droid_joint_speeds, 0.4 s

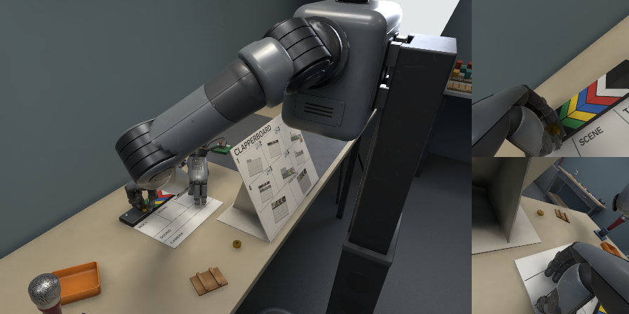R joints 57 30 -93 77 112 -43 -84, 427 -14 20, 0 0 -100, -50 87 0, 33, tips 17 22 124, 26 71 124, 6 72 125, -13 40 66. L joints 41 46 -91 89 4 -47 99, 536 142 37, 0 1 -100, -100 0 0, 16, tips 17 -29 123, 25 -62 124, 6 -61 124, -14 -42 57. Torso joints 854. Base. Camera -114 779 711, 41 -77 -49, -87 -49 4

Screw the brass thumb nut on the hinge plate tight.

[0.00, 0.00, 0.00, 0.00, 0.00, 0.00, 0.00, 0.65, 0.000, 0.000, 0.000, 0.000, 0.000, 0.000, 0.000, 0.000, 0.000, 0.000, 0.000, 0.000, 0.53, 0.13, -0.66, -0.40, 0.00, 1.77, -1.02, 0.99, 0.000, 0.000, 0.000, 0.000, 0.000, 0.000, 0.000, 0.000, 0.000, 0.000, 0.000, 0.000, 0.000, 0.000, 0.000, 0.000]
